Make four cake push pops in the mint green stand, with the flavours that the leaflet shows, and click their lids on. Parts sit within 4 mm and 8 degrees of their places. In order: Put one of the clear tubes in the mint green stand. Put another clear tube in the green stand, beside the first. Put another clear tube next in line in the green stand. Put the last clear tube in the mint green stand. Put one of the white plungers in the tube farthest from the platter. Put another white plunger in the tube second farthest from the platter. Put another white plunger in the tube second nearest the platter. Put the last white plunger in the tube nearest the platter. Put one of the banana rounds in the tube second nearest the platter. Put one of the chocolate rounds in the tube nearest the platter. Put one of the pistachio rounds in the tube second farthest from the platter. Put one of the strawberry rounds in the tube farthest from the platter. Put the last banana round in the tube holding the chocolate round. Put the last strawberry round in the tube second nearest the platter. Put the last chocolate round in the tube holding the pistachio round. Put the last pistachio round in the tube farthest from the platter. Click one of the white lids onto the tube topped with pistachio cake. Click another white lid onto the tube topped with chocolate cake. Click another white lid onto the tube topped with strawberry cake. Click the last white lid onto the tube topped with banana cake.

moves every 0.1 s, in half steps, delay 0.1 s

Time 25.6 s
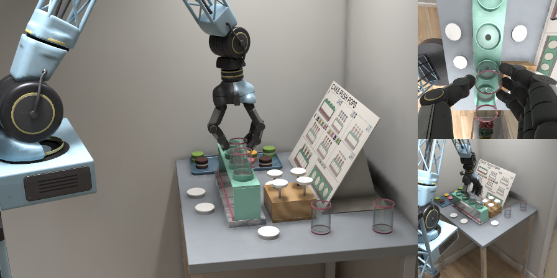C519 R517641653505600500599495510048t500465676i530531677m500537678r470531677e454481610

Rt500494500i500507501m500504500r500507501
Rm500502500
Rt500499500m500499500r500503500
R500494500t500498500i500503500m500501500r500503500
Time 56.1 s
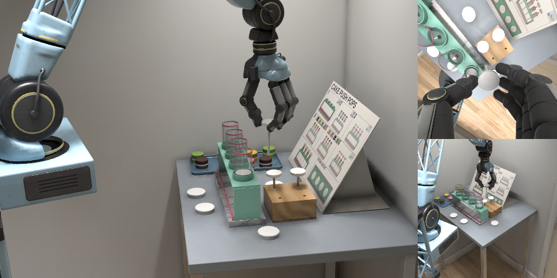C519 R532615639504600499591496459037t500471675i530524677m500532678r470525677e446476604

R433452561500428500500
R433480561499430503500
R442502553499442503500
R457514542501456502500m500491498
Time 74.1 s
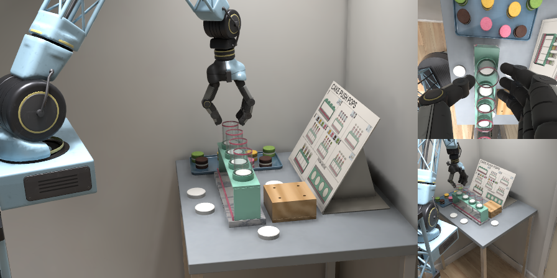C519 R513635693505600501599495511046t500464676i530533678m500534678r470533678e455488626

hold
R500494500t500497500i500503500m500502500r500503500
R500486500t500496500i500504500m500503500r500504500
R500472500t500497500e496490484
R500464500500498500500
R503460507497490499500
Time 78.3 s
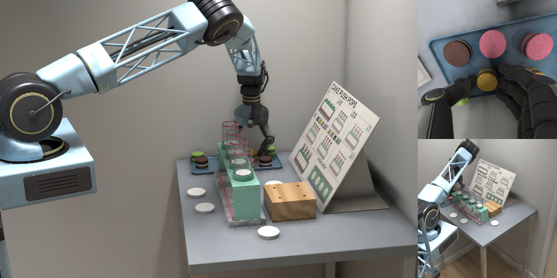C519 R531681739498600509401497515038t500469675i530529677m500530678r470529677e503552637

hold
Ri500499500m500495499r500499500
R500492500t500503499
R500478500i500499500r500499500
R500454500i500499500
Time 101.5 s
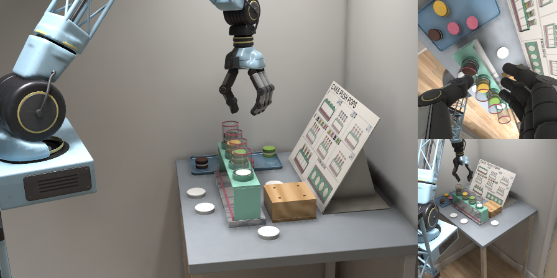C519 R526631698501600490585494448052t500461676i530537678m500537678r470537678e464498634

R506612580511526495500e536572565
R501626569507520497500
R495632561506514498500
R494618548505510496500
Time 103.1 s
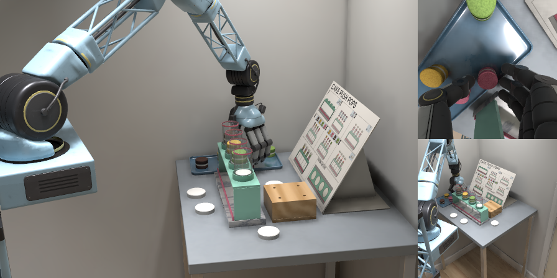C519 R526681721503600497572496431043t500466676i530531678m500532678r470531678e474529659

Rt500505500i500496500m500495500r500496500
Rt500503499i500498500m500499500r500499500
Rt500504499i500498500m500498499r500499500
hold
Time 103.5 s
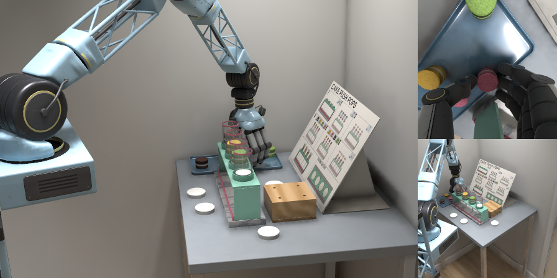C519 R527681721503600498572496431038t500469676i530528678m500531678r470529678e474529658

Rt500505499i500498500m500496499r500498500
Rt500504499
Rm500495499r500498500
R500492500t500504499i500499500r500498500
R500478500i500499500
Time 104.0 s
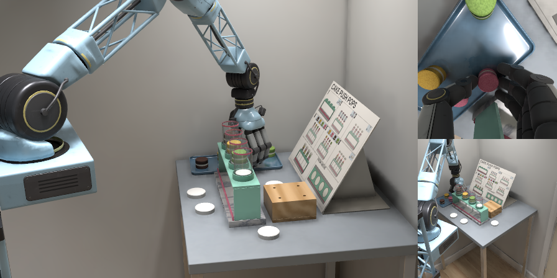C519 R527681721503600498572496431036t500470675i530527678m500530678r470527678e474529658

R500454500m500495499
R499430498i500499500e491458473
R503414488500498500500
R511408469501496502500m500495499
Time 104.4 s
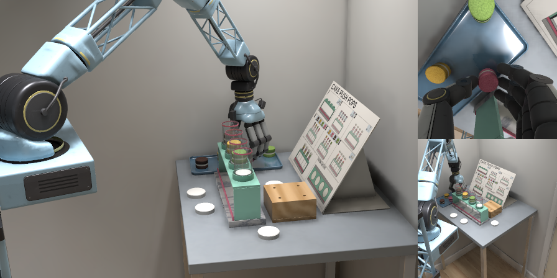C519 R526671721503600498572496431035t500471675i530526678m500530678r470526678e472521654

R518408446499490503500
R522410425498486501500
R523412412500484500500
R521416402500482500500
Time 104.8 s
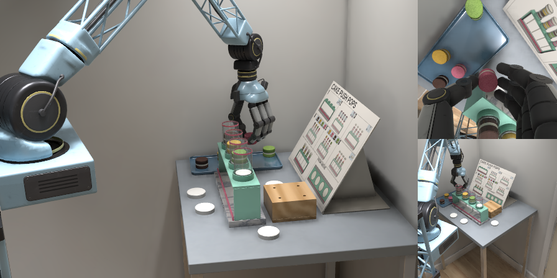C519 R530653710504600498577496436035t500471675i530525678m500529678r470526678e470507641

R520424394499478503500
R514432390499474503500
R504440387499472503500
R492448384498468501500e477444410
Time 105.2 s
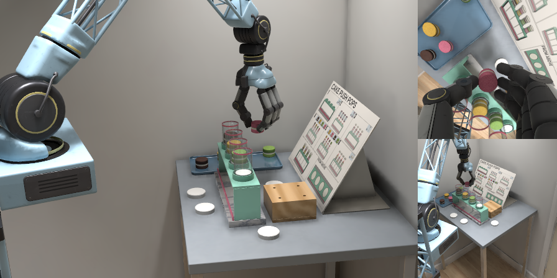C519 R533636686504600499587497451034t500471675i530525678m500529678r470526678e467494623

R482458382498466501500
R474468378498462501500
R467478377499460503500t500502500
R461486378499458503500
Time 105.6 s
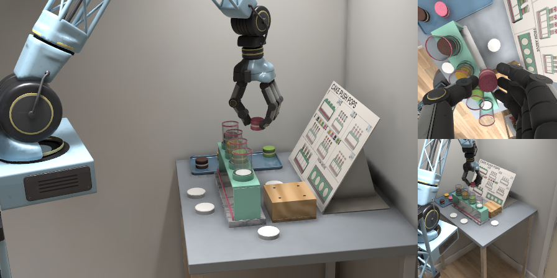C519 R530630665504600500596496472034t500471675i530525678m500529678r470526678e460483605

R459492378498458501500
R459498383498458501500
R463500398498464501500
R474502424499474503500m500497500
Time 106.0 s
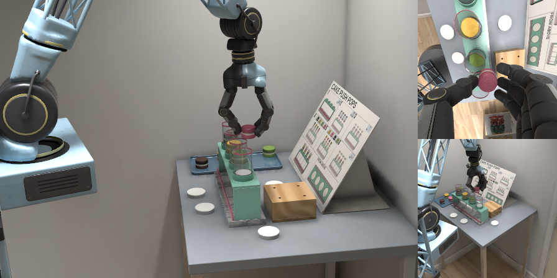C519 R521628639505600501600495504034t500471676i530525678m500529678r470526678e451477592

R485502454499486503500t500502500
R494502481499494503500t500501500
Ri500501500
Rm500498499r500501500
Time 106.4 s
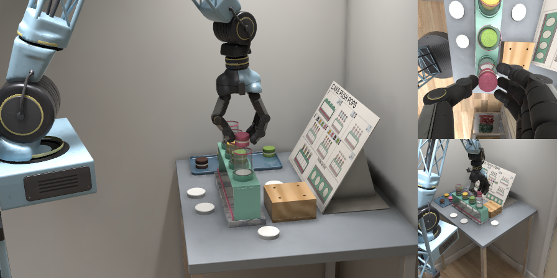C519 R519629633503600501599496511034t500471676i530525678m500529678r470526678e449475589

hold
R500500500t500501500
R500510500m500498500
R501520502
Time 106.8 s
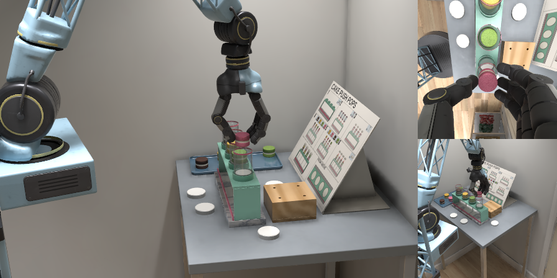C519 R519629633503600500599497510035t500470676i530526678m500529678r470527678e450476589

R501524502
R500522500
R497520499t500501500m500499500
R500516500t500499500m500501500
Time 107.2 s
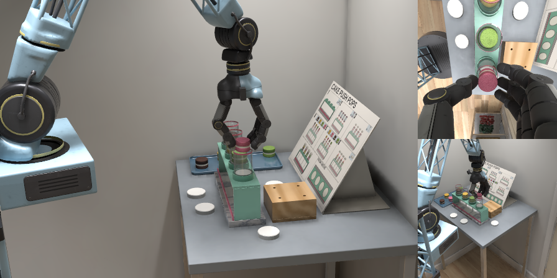C519 R519633633503600500599497510035t500470676i530526678m500529678r470527678e453477590

R501510502i500501500r500501500
R500504500t500499500i500502500m500501500r500502500
Rt500498500i500502500m500501500r500502500
Rt500496500i500504500m500503500r500504500
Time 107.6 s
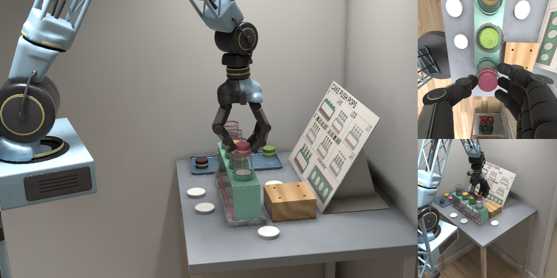C519 R519635633503600500599497510038t500469676i530528678m500531679r470528678e454478591

Rt500496500i500504500m500504500
Ri500504500r500503500
Rm500500499
R500496500t500498499i500503500m500501499r500503500
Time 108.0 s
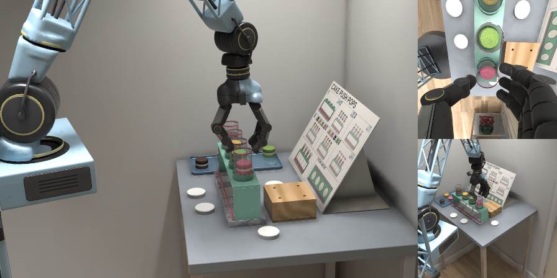C519 R519635633503600500599497510045t500465676i530532678m500533678r470532678e454478591

R500490500t500495499i500505500m500503499r500505500e496496491
R500480500t500496500m500504500
R500468500
R499460507504500498500
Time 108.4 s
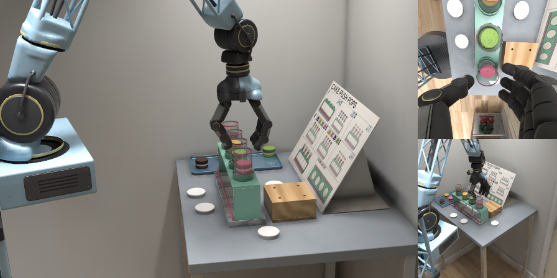C519 R519632633503600500599497510052t500462676i530537678m500537678r470536678e452477589

R498456520508498499500
R494460548513496499500
R495470585513496499500
R489484618513494501500
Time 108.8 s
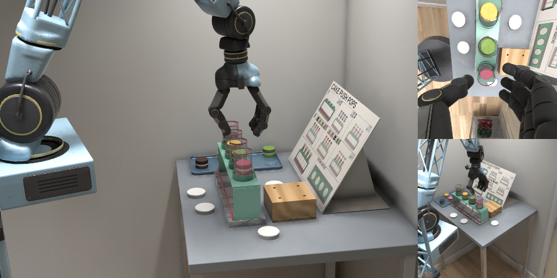C519 R518623645505600508599494512052t500461676i530537678m500537678r470537678e447474589

R487498638515492500500
R488508644515492500500
R487516647515492500500
R485524650515492500500e553536549
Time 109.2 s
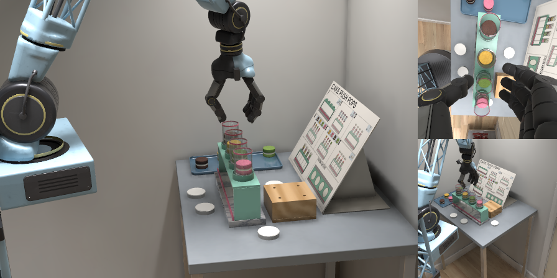C519 R515625674503598518598494517052t500461676i530537678m500537678r470537678e454478597

R487532649517492499500e557540552
R487542643517494499500e557546556
R488552635517494499500
R488566625515494500500
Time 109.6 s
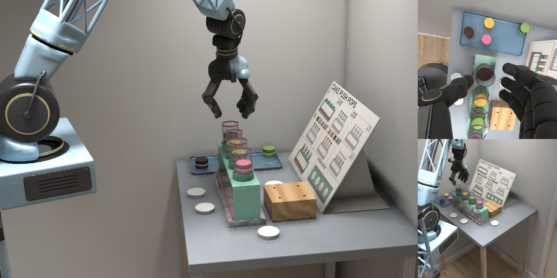C519 R512634703502596527597492521052t500461676i530537678m500537678r470537678e465488609

R488578616514494498500
R488592605513496499500
R486600600
R485604593506498499500
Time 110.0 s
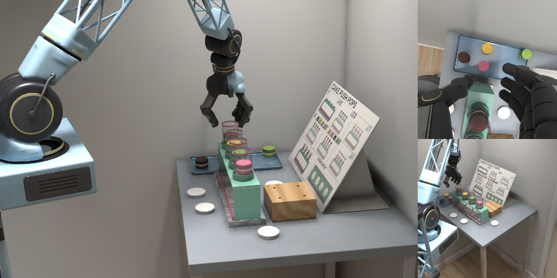C519 R510649722501594533597491523052t500461676i530537678m500537678r470537678e475502625

R486606589506498498500
R488594575
R491572556504500498500
R494544533
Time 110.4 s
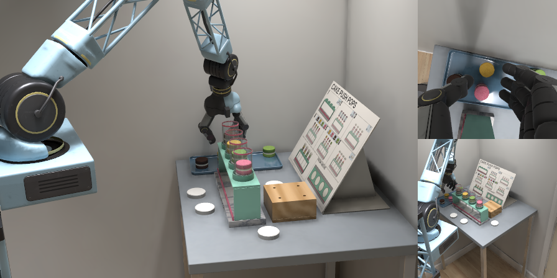C519 R507669738500594535597491524052t500461676i530537678m500537678r470537678e479516641

R498520512
R501504502
hold
hold
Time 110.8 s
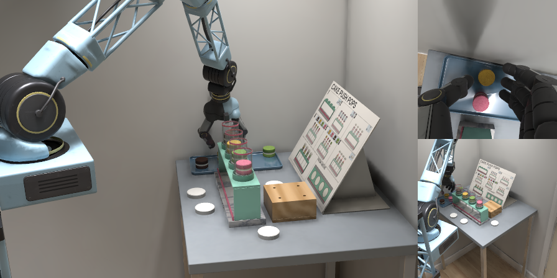C519 R507670739501593536597490524052t500461676i530537678m500537678r470537678e479518643

R503524503
R506546504t500502500i500499500m500498500r500499500
R504556505t500505500i500495500m500495500r500495500
R503542501t500505500
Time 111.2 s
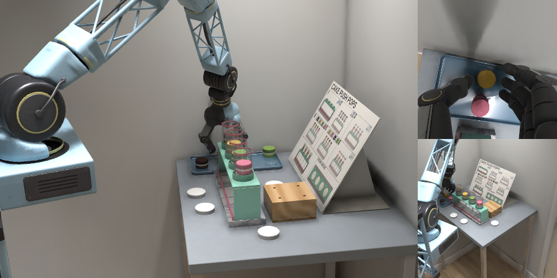C519 R508678740500594535597490524047t500464676i530534678m500534678r470534678e482523646

R499522498t500505500i500495500m500495500r500496500
Rt500505500i500496500m500495500r500496500
R500502500t500505500i500496500m500495500r500496500
Ri500496500r500496500
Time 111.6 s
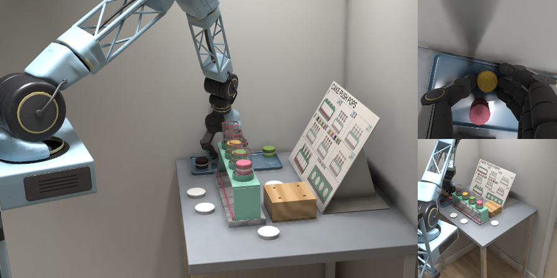C519 R508680740501593536597490524039t500468676i530529678m500530678r470529678e482525647

Rt500503499i500501500m500499500r500501500
Rt500505498i500500499m500498499r500501500
Rr500501500
Rt500505499i500498500m500495499r500498500
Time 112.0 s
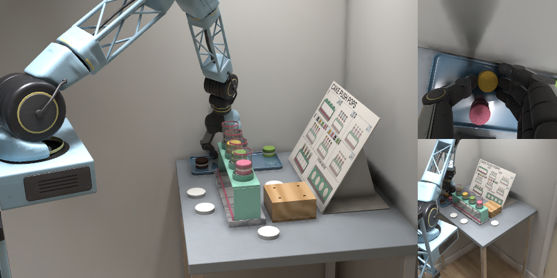C519 R508680740501593536597490524038t500470675i530529677m500531678r470530678e482525647

hold
R500492500
R500478500i500499500
R500454500t500504499i500499500m500494499r500499500
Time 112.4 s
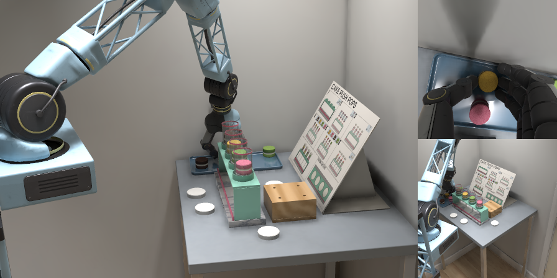C519 R508679740501593536597490524036t500471676i530527677m500530678r470528678e482524646

R499430498
R500408489e483442460
R502396473500502500500
R506388452500506500500
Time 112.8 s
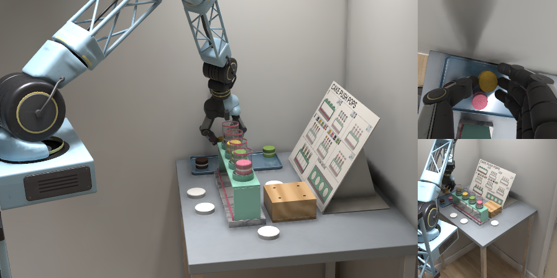C519 R508662738501593536597490523035t500471675i530527677m500529678r470527678e478513639

R507382434500508500500
R508384423499508503500
R509390414499508503500
R509406405499510503500
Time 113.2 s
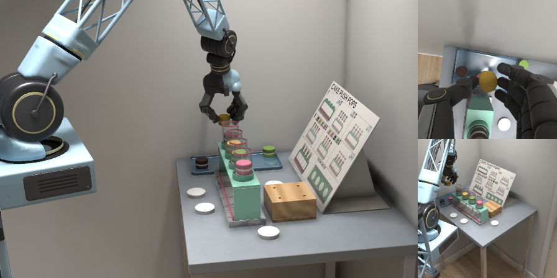C519 R510637721504593536598490517034t500471675i530527677m500529678r470527678e470496622

R509420398498510501500
R510444396498510501500
R511470393498510501500
R509492405499510503500e485476435
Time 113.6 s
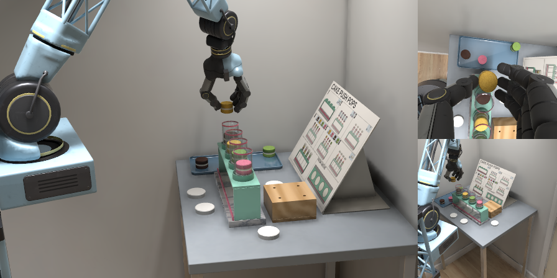C519 R511627703506593535599489510034t500471675i530527677m500529678r470527678e461484606

R507504425
R506508452501504502500
R502506480
Rt500503500
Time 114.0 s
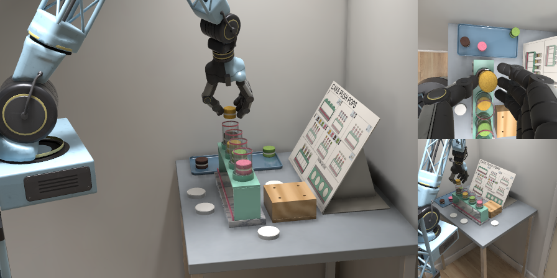C519 R512628692507593536599490507034t500471675i530527677m500529678r470527678e461483599

R500500500498500501500
hold
Rm500496499
R500502500t500501499m500497499
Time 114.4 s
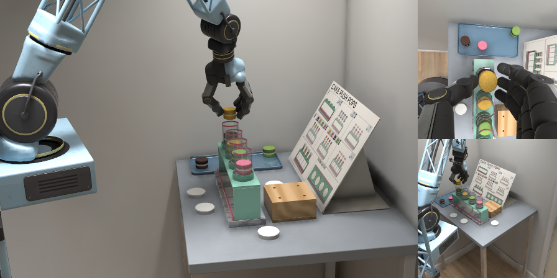C519 R512628692507593535599490507034t500471676i530527677m500529678r470527678e461483599

R500510500
R500520500t500501500m500497500
R500524500
R500522500t500502500
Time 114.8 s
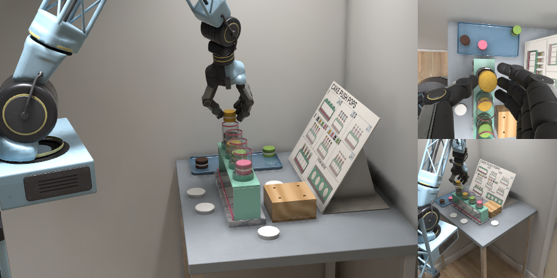C519 R512631692506593535599491507035t500471676i530527677m500529678r470527678e463484600

R500520500t500501499m500499499
R500516500t500500499m500500499
R500510500t500499500i500501500m500501500r500501500
Rt500499500i500502500m500501500r500502500
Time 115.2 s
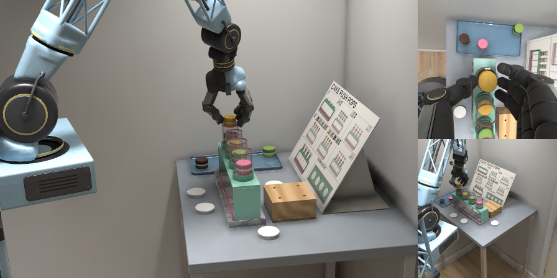C519 R512635692506593535599491507036t500470676i530527677m500530678r470527678e464485601

Rt500498500m500501500
Rt500496500i500504500m500503500r500504500
R502500499m500503500
Rt500497500i500503500
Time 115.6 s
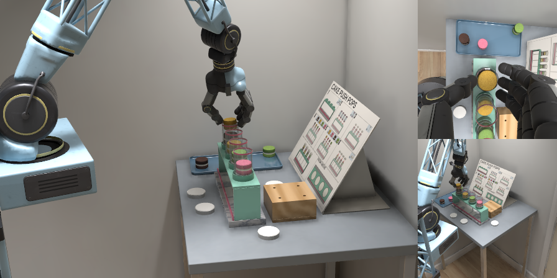C519 R512635692507593535599490507042t500467676i530530678m500532678r470531678e464485601

Rm500501500r500502500
Ri500502500
Rt500498500i500502500m500501500r500502500
R500494500t500495500i500505500m500504500r500505500
R500486500
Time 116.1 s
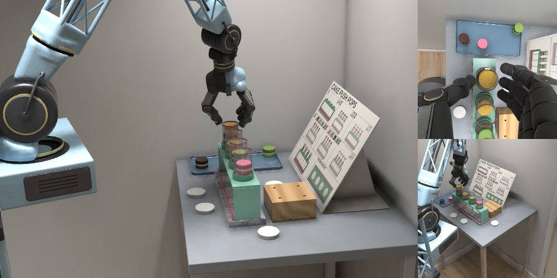C519 R513635692506593535599491507047t500464676i530534678m500534678r470534678e464485601

R500472500
R498466501497500499500
R500470504487498501500e477490518
R499482509473496503500e480498545
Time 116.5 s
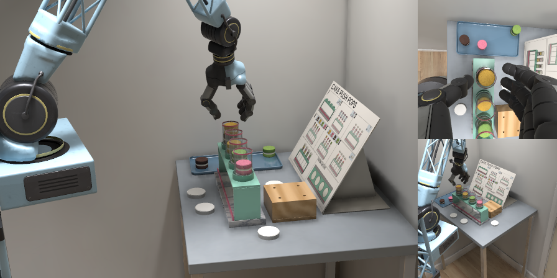C519 R512629692507594532599491507053t500461676i530537678m500537678r470537678e460483601

R502490510464496502500e484506565
R501492513461496501500
R501500528474490500500
R503518549489482500500
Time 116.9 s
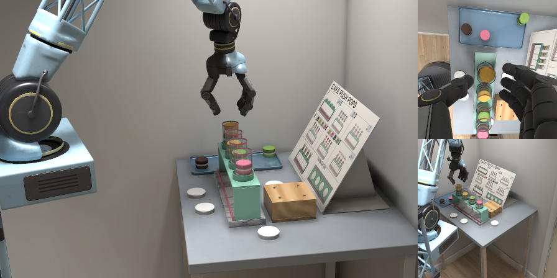C519 R512627695504599511599494513053t500461676i530537678m500537678r470537678e459485613

R506552569491474499500
R504580585484470498500
R497604595484472498500
R492618588490476498500
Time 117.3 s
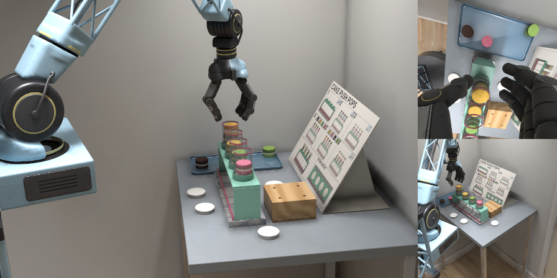C519 R513641711502600503595497532053t500461676i530537678m500537678r470537678e468498630

R484624570
R480624554499496498500e525580579
R478602540e515564561
R483574522501504497500e505544543
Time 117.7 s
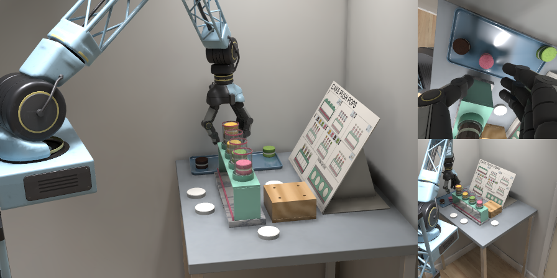C519 R509665722502600501593498537053t500461676i530537678m500537678r470537678e474515646

R492536508
R494514502
R500502500
R499500498500500500500
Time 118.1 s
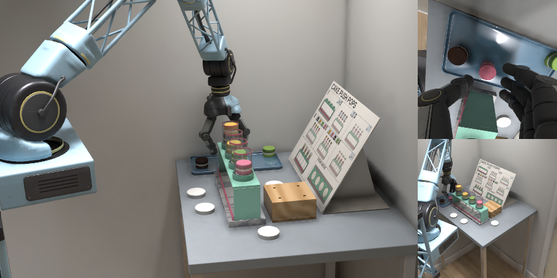C519 R508670723503600502593496536053t500461676i530537678m500537678r470537678e474517649

hold
hold
R503524503
R504548505t500502500i500499500m500498500r500499500
R504558505t500505500i500496500m500495500r500495500
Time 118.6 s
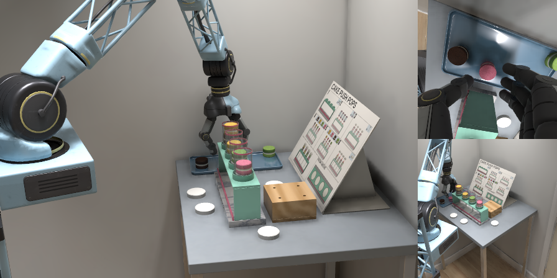C519 R509674724503600501593497536052t500461676i530537678m500537678r470537678e475520651

R501546502i500492500m500495500r500492500
R498522501t500505500i500496500m500495500r500495500
Rt500505500i500496500m500495500r500496500
R500500500t500505500i500496500m500495500r500496500
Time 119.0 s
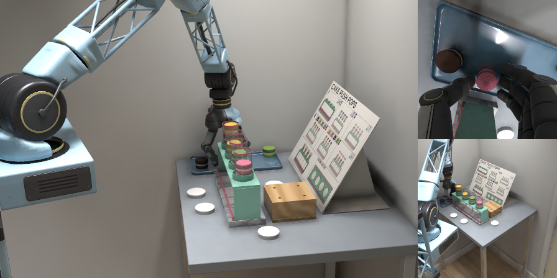C519 R509681724503600501593497536042t500466676i530531678m500531678r470531678e476524653

Rt500502499i500499500m500499499r500499500
Rt500504499i500499500m500498499r500498500
Rt500504499i500499500m500497499
Rt500505499r500498500
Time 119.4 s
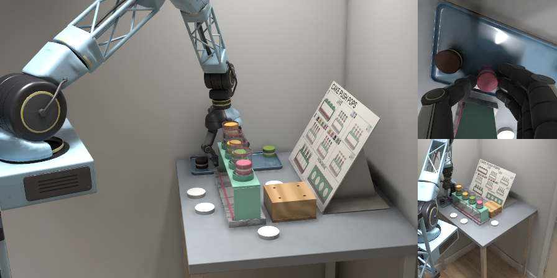C519 R509681724503600501593496536038t500469676i530529678m500530678r470528678e476524653

Ri500498500m500496499
Rm500495499r500498500
R500492500
R500478500i500499500m500494499
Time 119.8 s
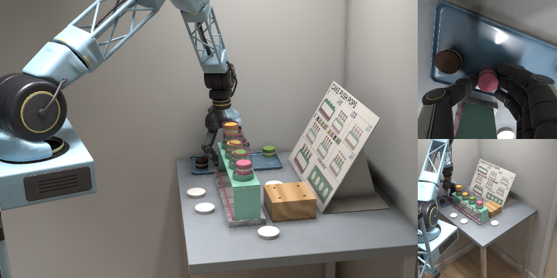C519 R509680724503600501593496536036t500470675i530527678m500530678r470526678e476524653

R500454500t500504499i500499500
R500430500
R500408496i500499500r500499500
R500392485500504500500e480434452
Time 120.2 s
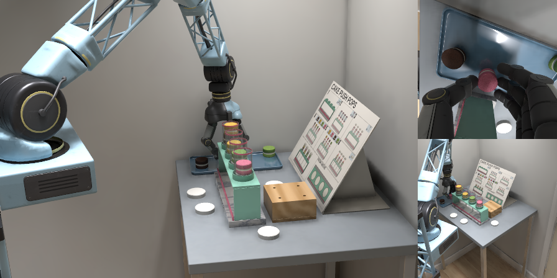C519 R509670724504600502593496536035t500470675i530526678m500529678r470526678e473516649

R501382471500508500500e475426441
R501374461498510501500
R501376452498512501500
R502382445498512501500
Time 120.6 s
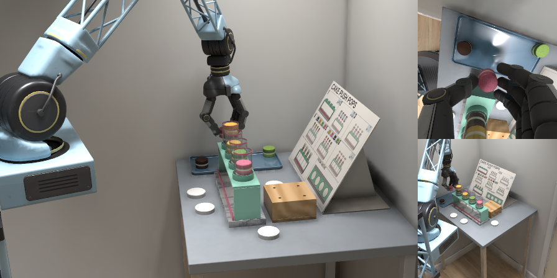C519 R509647718504600502595496531034t500471675i530526677m500529678r470525678e466500636

R506400432499514503500t500503500
R508418423499514503500t500502500
R511444408499514503500
R514468394498512501500m500497500
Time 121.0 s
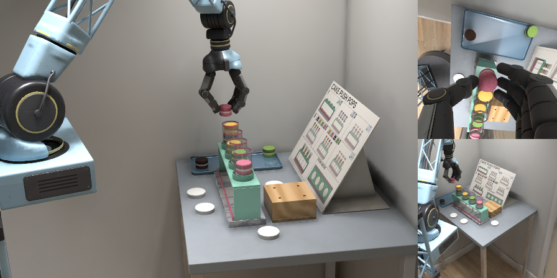C519 R510628705504600502598496522034t500471676i530526677m500528678r470525678e458488623

R517494382498512501500r500501500
R517510377498512501500t500501500i500501500e491476439
R517518391498512501500e497484447
R512516417e498490464
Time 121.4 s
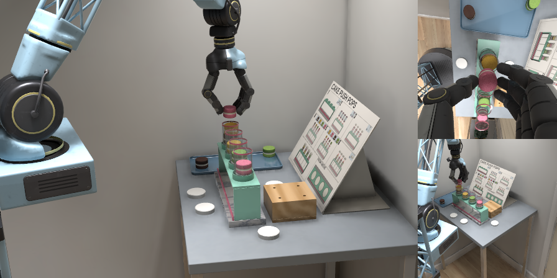C519 R514627679504600501599496512034t500470676i530526677m500528678r470526678e455482610

R507510451500504500500t500501500m500498499r500501500
R502506480
hold
R500500500498500501500t500501500
